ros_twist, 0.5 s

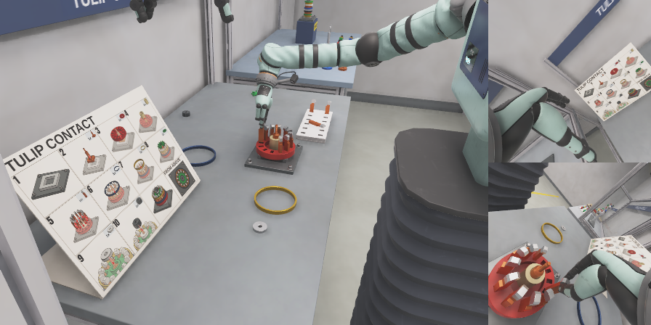R 507 -277 110, 3 4 -100, 3 100 4, 0, tips 13 31 104, 13 48 105, 6 37 53. L 466 277 500, 0 0 -100, -99 -14 0, 81, tips 13 10 103, 18 -89 104, 3 -89 105. Base. Camera 266 684 563, 25 -82 -51, -95 -30 1

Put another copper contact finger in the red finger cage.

right_twist: {linear: {x: -0.002, y: 0.000, z: -0.017}, angular: {x: 0.02, y: 0.01, z: -0.02}}
right_gripper: {position: 0.000}
right_thumb: {thumb_x: 0.000, thumb_y: 0.000, thumb_z: 0.000}
right_index: {index_x: 0.000, index_y: 0.000, index_z: 0.000}
right_middle: {middle_x: 0.000, middle_y: 0.000, middle_z: 0.000}
left_twist: {linear: {x: 0.000, y: 0.000, z: 0.000}, angular: {x: 0.00, y: 0.00, z: 0.00}}
left_gripper: {position: 0.081}
left_thumb: {thumb_x: 0.000, thumb_y: 0.000, thumb_z: 0.000}
left_index: {index_x: 0.000, index_y: 0.000, index_z: 0.000}
left_middle: {middle_x: 0.000, middle_y: 0.000, middle_z: 0.000}
cmd_vel: {linear: {x: 0.000, y: 0.000}, angular: {z: 0.000}}
